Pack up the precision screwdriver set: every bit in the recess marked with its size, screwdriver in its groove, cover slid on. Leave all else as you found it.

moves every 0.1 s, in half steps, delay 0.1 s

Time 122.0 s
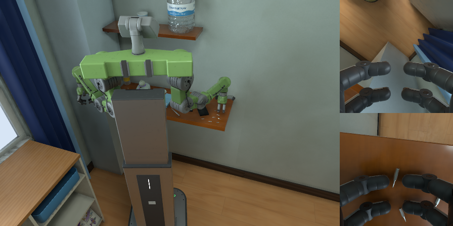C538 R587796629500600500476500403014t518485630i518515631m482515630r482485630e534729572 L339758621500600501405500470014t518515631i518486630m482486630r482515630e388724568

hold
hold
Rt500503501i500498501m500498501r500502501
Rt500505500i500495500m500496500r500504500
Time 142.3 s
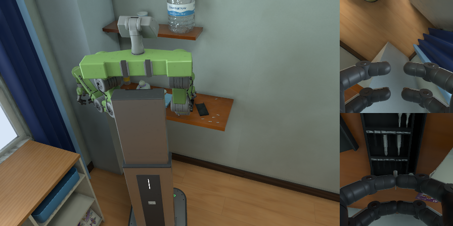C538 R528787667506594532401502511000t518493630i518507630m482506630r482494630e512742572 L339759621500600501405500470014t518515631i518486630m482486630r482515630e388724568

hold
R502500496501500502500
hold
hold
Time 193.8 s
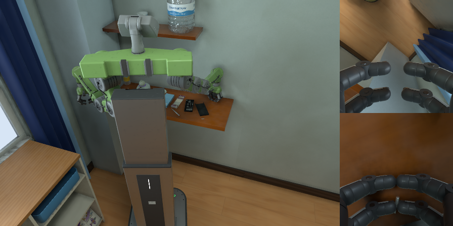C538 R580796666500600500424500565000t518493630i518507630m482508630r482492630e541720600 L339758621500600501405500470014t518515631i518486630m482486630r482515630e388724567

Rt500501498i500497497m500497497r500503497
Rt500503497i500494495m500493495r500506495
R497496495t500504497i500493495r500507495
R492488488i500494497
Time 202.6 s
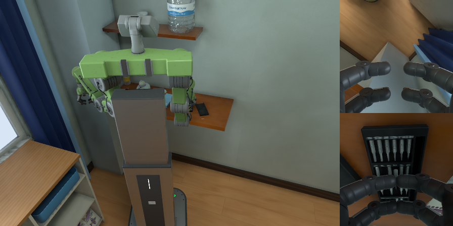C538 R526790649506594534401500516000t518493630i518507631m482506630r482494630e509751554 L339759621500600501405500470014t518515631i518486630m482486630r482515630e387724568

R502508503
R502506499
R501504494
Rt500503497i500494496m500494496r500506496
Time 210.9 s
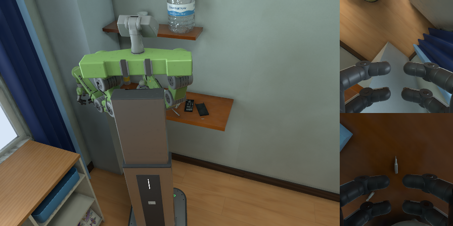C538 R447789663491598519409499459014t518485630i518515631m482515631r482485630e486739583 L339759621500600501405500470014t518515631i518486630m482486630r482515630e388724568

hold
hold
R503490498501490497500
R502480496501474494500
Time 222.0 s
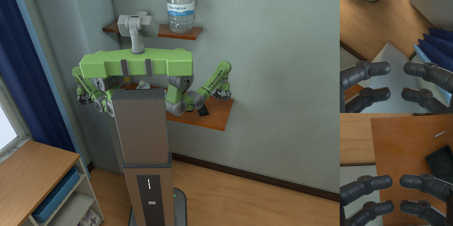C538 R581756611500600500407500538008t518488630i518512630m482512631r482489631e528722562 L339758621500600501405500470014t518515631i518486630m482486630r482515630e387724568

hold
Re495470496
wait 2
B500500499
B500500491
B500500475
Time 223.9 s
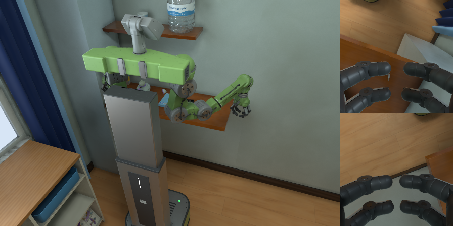C538 R602756565500600500425500566008t518488630i518512630m482512631r482489631e536721536 L377758653500600501400500503014t518515631i518486630m482486630r482515630e405724587

hold
hold
L501508509
L505522526500502500500e498508518
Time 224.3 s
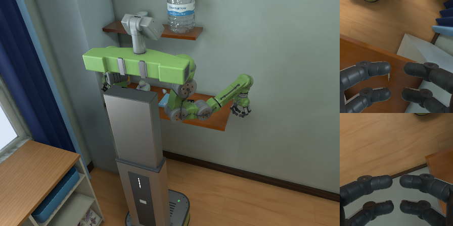C538 R602756565500600500425500566008t518488630i518512630m482512631r482489631e536721536 L376758653500600501400500503014t518515631i518486630m482486630r482515630e405724587

L509542551500504500500e496508534
L513560572500504500500
L515568583500506500500
L517570585503506501500e496508557
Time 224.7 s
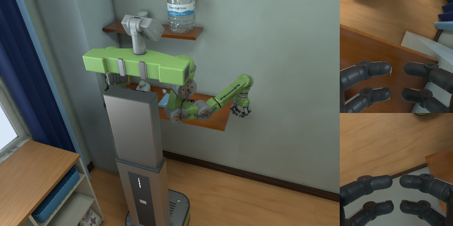C538 R602756565500600500425500566008t518488630i518512630m482512631r482489631e536722536 L379769666500600499400500506014t518515631i518486630m482486630r482515630e404727595

L515572578503506501500
L514568570504506500500
L509552544
L505536518506502501500
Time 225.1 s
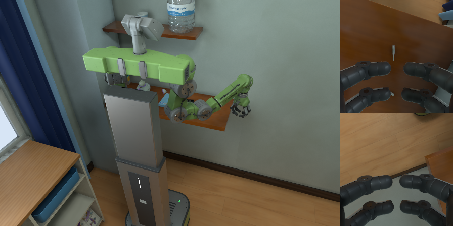C538 R602756565500600500425500566008t518488630i518512630m482512631r482489631e536721536 L382785683501600498401501510014t518515631i518485630m482485630r482515630e403727609

L502518503
hold
hold
L501498497500500500500
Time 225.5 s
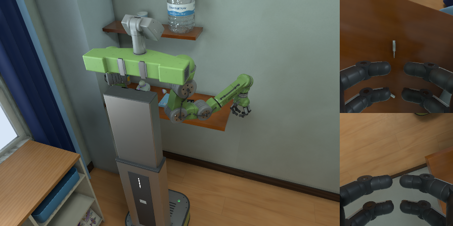C538 R602756565500600500425500566008t518488630i518512630m482512631r482489631e536721536 L382788684500600500401500511014t518515631i518485630m482485630r482515630e403728610

hold
L499500498
L500506493
L501512487500498500500
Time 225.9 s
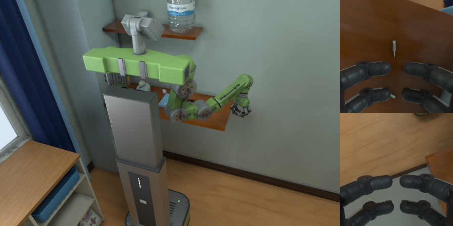C538 R602756565500600500425500566008t518488630i518512630m482512631r482489631e536721536 L382789684500600500401500511014t518515631i518485630m482485630r482515630e403728610

L502520482500496500500
L503524479500496500500
L501522483500496500500
L500514493
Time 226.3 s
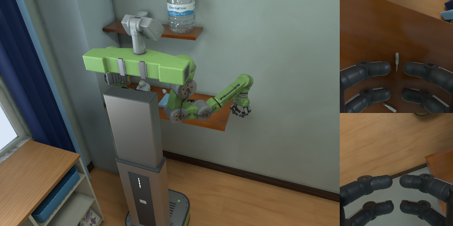C538 R602756565500600500425500566008t518488630i518512630m482512631r482489631e536721536 L383793681500600500400500509014t518515631i518485630m482485630r482515630e404731607

L501508497
hold
hold
hold
hold
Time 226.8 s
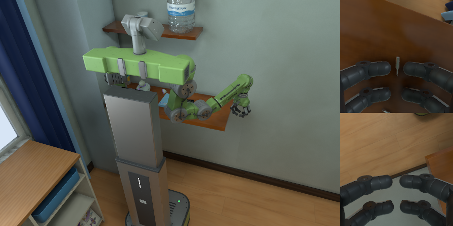C538 R602756565500600500425500566008t518488630i518512630m482512631r482489631e536721536 L383795680500600500400500508014t518515631i518485630m482485630r482515630e404732606

hold
L499502498
L499506498
L499508498
L499508498
L501508497
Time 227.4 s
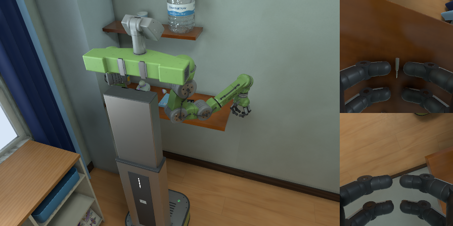C538 R602756565500600500425500566008t518488630i518512630m482512631r482489631e536721536 L383796680500600500400500508014t518515631i518485630m482485630r482515630e404732606

L501510497
L499498498r500501501
L501498497t500500501i500499501m500499501
hold
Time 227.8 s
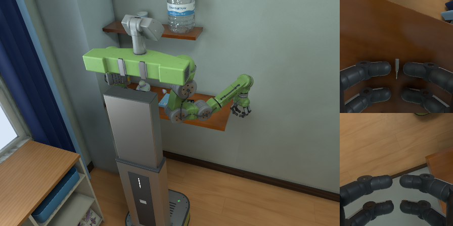C538 R602756565500600500425500566008t518488630i518512630m482512631r482489631e536722536 L383797680500600500400500508014t518515630i518485630m482485630r482515630e404732606

hold
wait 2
L501502497
Lt500497500i500503500m500503500r500497500
Lt500495500i500505500m500505500r500495500
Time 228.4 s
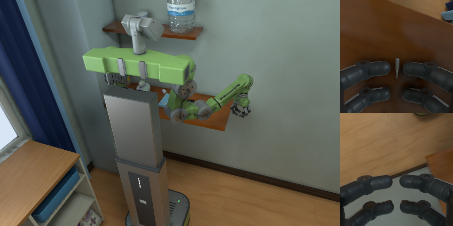C538 R602756565500600500425500566008t518488630i518512630m482512631r482489631e536721536 L383796680500600500400500508014t518515631i518485631m482485631r482515631e404732606

L500504496i500505500
Lt500496500i500505500m500505500r500495500
Lt500497500i500505500m500505500r500495500
Lt500497500i500505500m500505500r500495500
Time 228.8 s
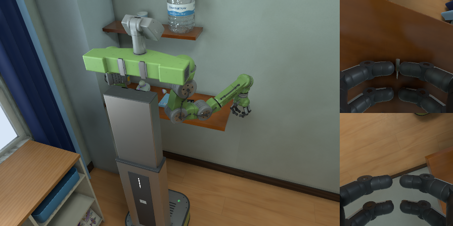C538 R602756565500600500425500566008t518488630i518512630m482512631r482489631e536721536 L383797680500600500400500508004t518510630i518490630m482490630r482510630e404732606

L499502498t500497500i500504500m500504500r500496500
Lt500501500i500500501m500501500r500499500
Lt500499499i500503498m500503498r500497498
Lt500498498i500505497m500505497r500495497
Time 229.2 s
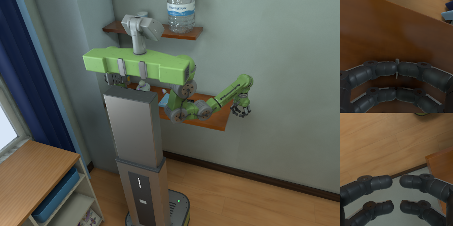C538 R602756565500600500425500566008t518488630i518512630m482512631r482489631e536722536 L383797680500600500400500508000t518508630i518493630m482493630r482507630e404732606

hold
Lt500497498i500506497m500506497r500494497
Lt500496498
Li500507496m500507496r500493496
Lt500495498i500508496m500508496r500492496
L499498498502500499500
L501480497
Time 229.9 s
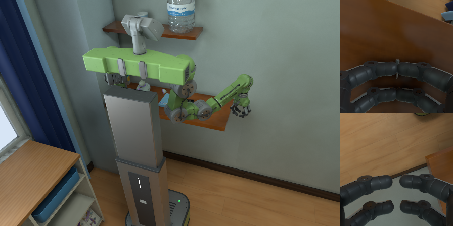C538 R602756565500600500425500566008t518488630i518512630m482512631r482489631e536721536 L383797680500600500400500508000t518508630i518493630m482494630r482506630e404732606

L503454498503500501500
L514422496504500500500
L532396494506502498500
L551390491506502498500
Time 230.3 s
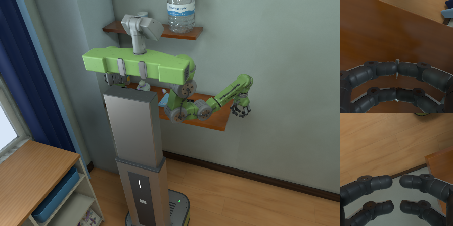C538 R602756565500600500425500566008t518488630i518512630m482512631r482489631e536721536 L385784680500600503400500508000t518507631i518494631m482494630r482506630e405731604

L566398491506502498500
L580410491504502500500
L592422491503502498500
L598438489505502497500
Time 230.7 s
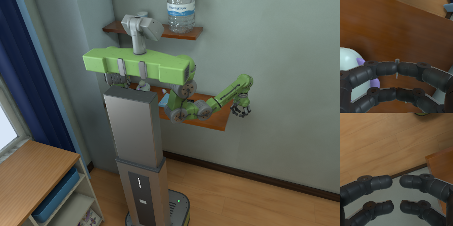C538 R602756565500600500425500566008t518488630i518512630m482512631r482489631e536721536 L401763678501600509400500509000t518507631i518494631m482494630r482506630e410727601

L604456488506502498500
L604472488504502500500e537492488
Re500502500 L602484489503502498500e535490487
L599500488505502497500e534504490
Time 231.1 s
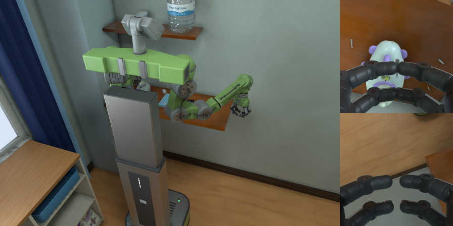C538 R602756565500600500425500566008t518488630i518512630m482512631r482489631e536721536 L424754676501599513401500511000t518507631i518494631m482494630r482506630e418724598

L597512488505502497500e531518489
L597522488505502497500e531522489
L598528489506502498500
L602532489506502498500
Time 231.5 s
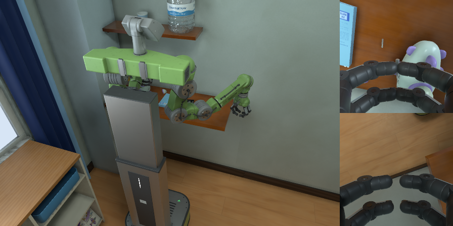C538 R602756565500600500425500566008t518488630i518512630m482512631r482489631e536722536 L446758674502599517401500512000t518507631i518494631m482494630r482506630e425727596

L606534487508502497500
L610536486508502497500
L613536487508502497500
L613536487508502497500
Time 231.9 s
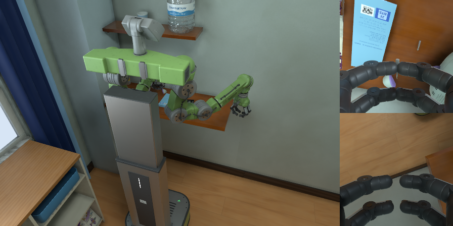C538 R602756565500600500425500566008t518488630i518512630m482512631r482489631e536722536 L470766672503598522401500513000t518507631i518494631m482494630r482506630e434732594

L611538488508502497500
L611538488509502496500i500509494
L611536488509502496500
L611536488508502497500
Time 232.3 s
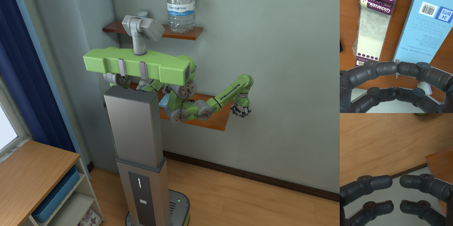C538 R602756565500600500425500566008t518488630i518512630m482512631r482489631e536722536 L495774669503596527401499514000t518507631i518494631m482494630r482506630e444734595

L611536488508502497500
L607540488508502497500
L595544489507504496500
L559540493507502496500
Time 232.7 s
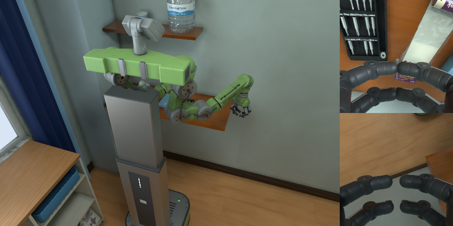C538 R602756565500600500425500566008t518488630i518512630m482512631r482489631e536722536 L520784667504595532401499515000t518507631i518494631m482494630r482506630e458730596

L524532496
L503518501
L496504500501502497500
hold
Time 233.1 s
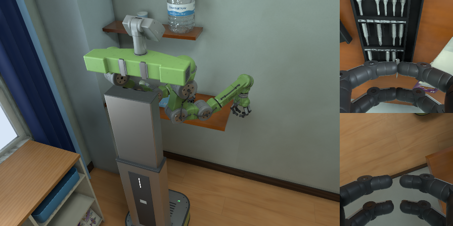C538 R602756565500600500425500566008t518488630i518512630m482512631r482489631e536721536 L526789667505594534401500516000t518507631i518494631m482494630r482506630e463728597

hold
hold
hold
L496498500
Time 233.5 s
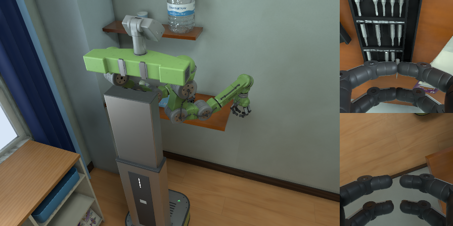C538 R602756565500600500425500566008t518488630i518512630m482512631r482489631e536721536 L526790667506594534401500516000t518507631i518494631m482494630r482506630e462729597

L494498502
hold
hold
hold
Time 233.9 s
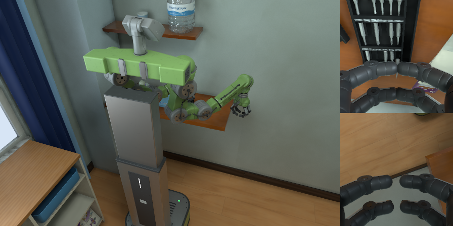C538 R602756565500600500425500566008t518488630i518512630m482512631r482489631e536721536 L526790667506594534401500516000t518507631i518494631m482494630r482506630e462729597

hold
L497504495
L496510493
L497508495
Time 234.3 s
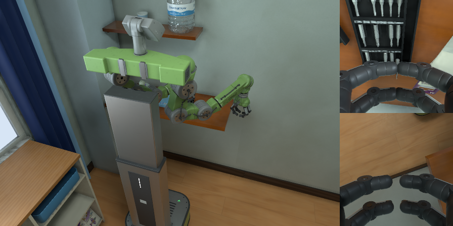C538 R602756565500600500425500566008t518488630i518512630m482512631r482489631e536721536 L526791666506594534401500516000t518507631i518494631m482494630r482506630e462729597

L496504498
L496502498
L497500495t500497498i500506496m500506497r500494497
Lt500499499i500502499m500502499r500498499
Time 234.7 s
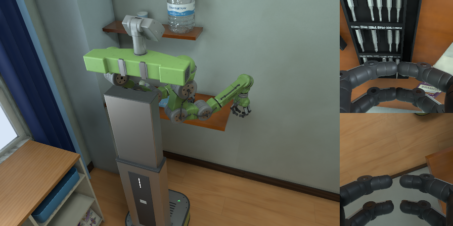C538 R602756565500600500425500566008t518488630i518512630m482512631r482489631e536721536 L525792666506594534401500516000t518507631i518494631m482494630r482506630e462729596

Lt500501500i500499500m500499500r500501500
Lt500502500m500499500r500501500
Lt500502500i500498500m500498500r500502500
Lt500504500i500495500m500496500r500504500
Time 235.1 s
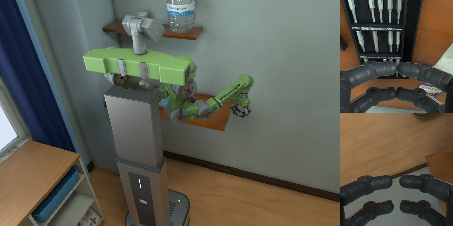C538 R602756565500600500425500566008t518488630i518512630m482512631r482489631e536721536 L526792666506594534401500516000t518509631i518493631m482493631r482507631e462730596

Lt500503500m500496500r500504500
hold
Lm500498500r500502500
hold
hold
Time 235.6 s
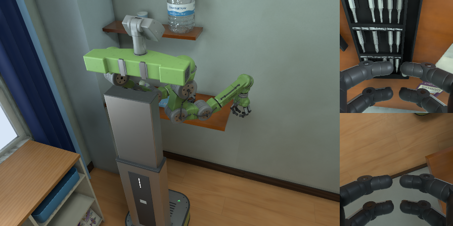C538 R602756565500600500425500566008t518488630i518512630m482512631r482489631e536721536 L526792666506594534401500516008t518512631i518488631m482488631r482512631e462730596

hold
L492482498500510504500t500503500i500497500m500497500r500503500
L483464499499526510500
L456464502495552518500
L427474502493576526500
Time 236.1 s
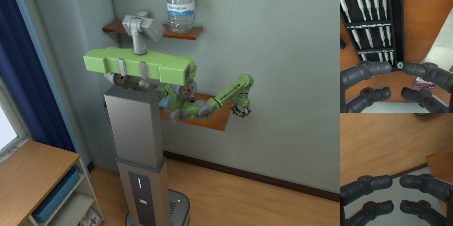C538 R602756565500600500425500566008t518488630i518512630m482512631r482489631e536721536 L523787666506594532405495531013t518515631i518486631m482486631r482514631e461730596

L411484503492588529500
L407494503492592529500
L405498504491594527500
L408500505492594524500
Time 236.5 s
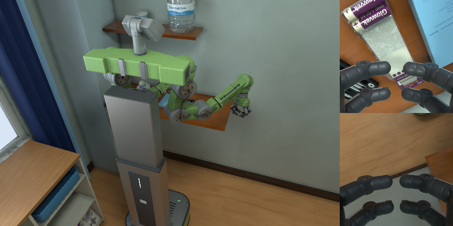C538 R602756565500600500425500566008t518488630i518512630m482512631r482489631e536721536 L504784666505597524447482583014t518515631i518485631m482485631r482515631e451733595

L410500504491592523500
L407500503490592521500
L407500503490594518500
L405500504491594515500
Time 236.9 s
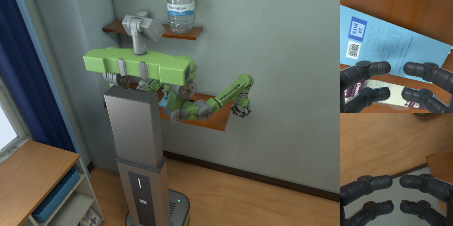C538 R602756565500600500425500566008t518488630i518512630m482512631r482489631e536721536 L485784667503599514517485597014t518515631i518485631m482485631r482515631e441733595

L405500504490594514500
L410502504489594512500
L412504504489592509500
L418510503490586507500
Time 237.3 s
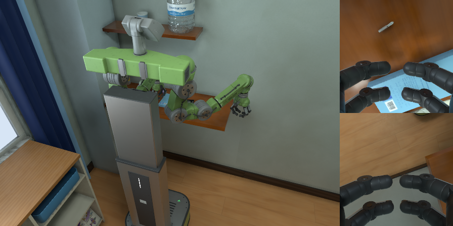C538 R602756565500600500425500566008t518488630i518512630m482512631r482489631e536721536 L465785668501600505578496563014t518515631i518485631m482485631r482515631e433731595

L446516501492562503500
L474520500497534502500
L488512500499514503500
hold
